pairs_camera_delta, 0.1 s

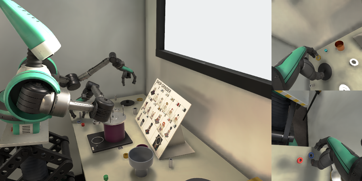R -359 161 1322, 2 94 35, -99 -3 14, 41, tips 15 19 124, 24 75 125, 6 75 125, -9 40 66, -22 39 60. L -49 -52 1487, 3 94 35, -85 20 -48, 65, tips 15 -7 124, 24 -87 125, 6 -87 125, -10 -40 66, -22 -39 60. Base. Camera 651, -2 -94 -35

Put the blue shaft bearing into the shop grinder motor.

R: position x=-2 y=+1 z=+1 rotation rx=+0.0 ry=-1.7 rz=-0.6 grip=-1 thumb thumb_x=+0 thumb_y=+0 thumb_z=+0 middle middle_x=+0 middle_y=-1 middle_z=+0 ring ring_x=+0 ring_y=+0 ring_z=+0 little little_x=+0 little_y=+0 little_z=+0 | L: position x=+0 y=+0 z=+0 rotation rx=+0.0 ry=+0.0 rz=-0.1 grip=+1 thumb thumb_x=+0 thumb_y=+0 thumb_z=+0 index index_x=+0 index_y=+0 index_z=+0 middle middle_x=+0 middle_y=-1 middle_z=+0 ring ring_x=+0 ring_y=+0 ring_z=+0 little little_x=+1 little_y=+0 little_z=+0 | base forward=+0 left=+0 turn_left=+0.0
